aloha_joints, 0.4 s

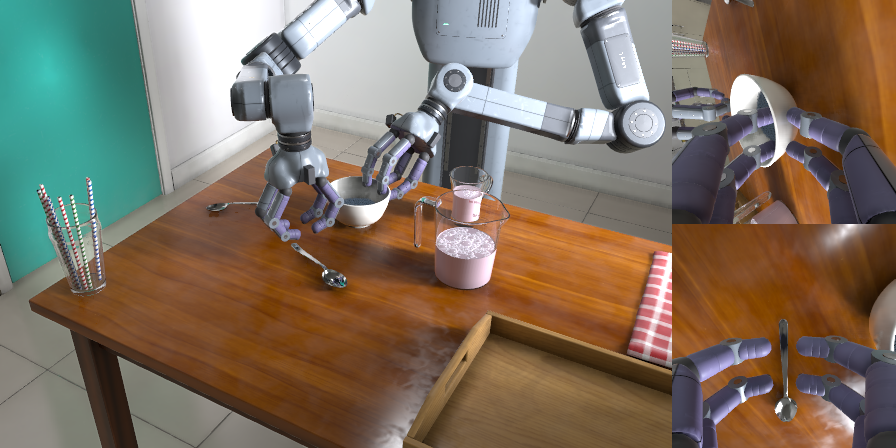R joints 51 37 -39 74 -126 100 63, 702 -249 48, 3 3 -100, -71 70 0, 24, tips 22 -21 156, 22 22 156, -22 22 156, -22 -22 156. L joints 27 29 -74 127 -1 -69 49, 510 -135 58, 61 -45 -66, -53 39 -75, 9, tips 22 11 176, 22 -17 176, -22 -15 176, -22 12 175. Torso joints 544. Camera 1759 96 741, -83 -22 -52, -25 97 -1
[0.472, 0.514, -1.297, 2.223, -0.015, -1.212, 0.855, 0.06, 0.022, 0.011, 0.176, 0.022, -0.017, 0.176, -0.022, -0.015, 0.176, -0.022, 0.012, 0.175, 0.889, 0.647, -0.675, 1.291, -2.194, 1.753, 1.105, 0.16, 0.022, -0.021, 0.156, 0.022, 0.022, 0.156, -0.022, 0.022, 0.156, -0.022, -0.022, 0.156, 0.544]

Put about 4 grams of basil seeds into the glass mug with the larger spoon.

[0.471, 0.515, -1.297, 2.223, -0.017, -1.210, 0.855, 0.00, 0.022, 0.009, 0.175, 0.022, -0.013, 0.175, -0.022, -0.011, 0.175, -0.022, 0.009, 0.174, 0.856, 0.644, -0.688, 1.273, -2.204, 1.701, 1.097, 0.16, 0.022, -0.021, 0.156, 0.022, 0.022, 0.156, -0.022, 0.022, 0.156, -0.022, -0.022, 0.156, 0.544]
